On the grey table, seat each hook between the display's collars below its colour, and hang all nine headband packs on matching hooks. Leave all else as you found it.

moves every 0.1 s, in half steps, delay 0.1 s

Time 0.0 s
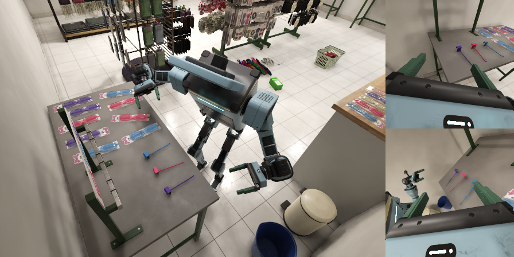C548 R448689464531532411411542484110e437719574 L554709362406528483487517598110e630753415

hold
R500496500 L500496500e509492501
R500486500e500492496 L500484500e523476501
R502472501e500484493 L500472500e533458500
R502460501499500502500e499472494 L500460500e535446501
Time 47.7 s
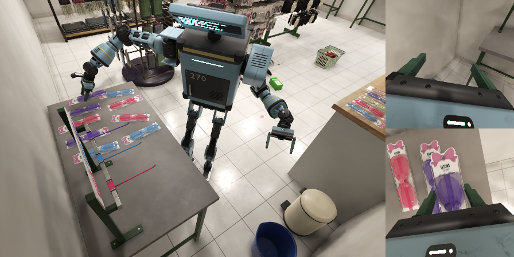C548 R323734526459587474446499584068e401648577 L624717413465528411411519541110e622710537

hold
R513494487501498503500
R527484472498498506500
R545474455496496510500
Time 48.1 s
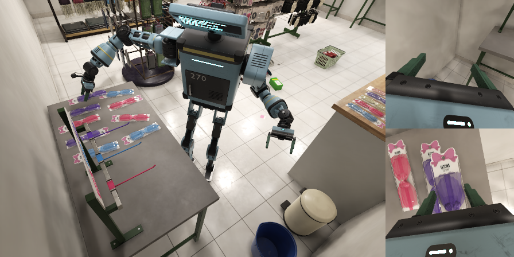C548 R324734525458587474446499584068e401648578 L624717413465528411411520541110e623710537

R558468442496494514500
R567464436495494516500e518504528
R574464433492494516500e517512525
R576466433490492520500e517516522
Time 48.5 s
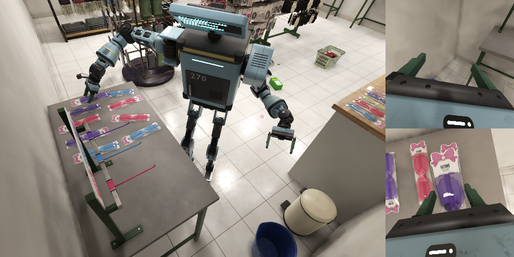C548 R335728513451582470443496582068e405647584 L624717413465528411411519541110e623710537

R578470438489492521500e516522520
R580470437486494522500e514526516
R582472439485494524500
R584474442484492525500e495506492
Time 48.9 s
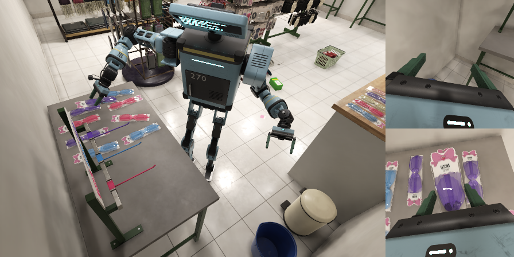C548 R353721499441571461440494580068e408652588 L624717413465528411411519541110e623710537

R585476445481492526500e483494475
R588478445480492528500e467482455
R586476443479492529500e454480428
R584478442479490529500e448486407
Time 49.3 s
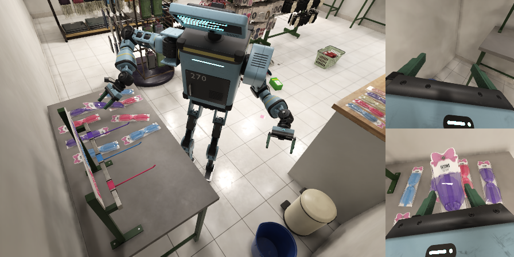C548 R371715487431552450437491577068e404651583 L624717413465528411411520541110e623709537

R584476442477488528500e450498389
R581482445478488526500e460514384
R580482442478486526500e471532386
R574482443478484526500e485546400
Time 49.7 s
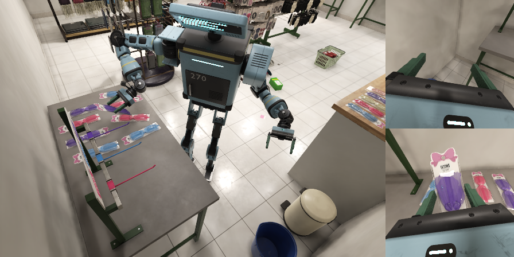C548 R390711475427528437433490573068e394650560 L624718413465528411411519541110e623710537

R572486444478484526500e497556412
R570488443477482525500e505560422
R567488443478482524500e510558428
R569488440476484523500e516560430
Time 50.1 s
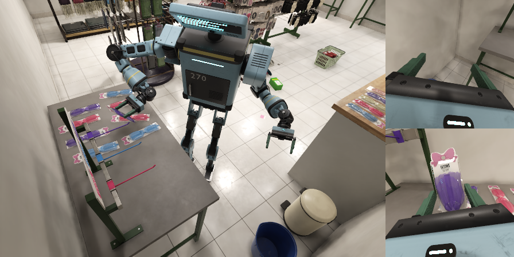C548 R406707462433503426426488566068e393662541 L624717413465528411411520541110e623709537

R573484435474486522500e525566431
R576482430473492520500e536574433
R575484427474498519500e548586436
R571482427474508514500e560590439
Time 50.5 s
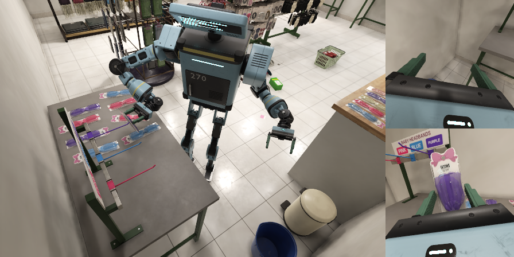C548 R422704448442478422422487562068e398676525 L624717413465528411411520541110e623709537

R568482427475514510500e574592440
R562480428477522507500e587590442
R554480435481528507500e597584445
R547480438482528505500e601570446
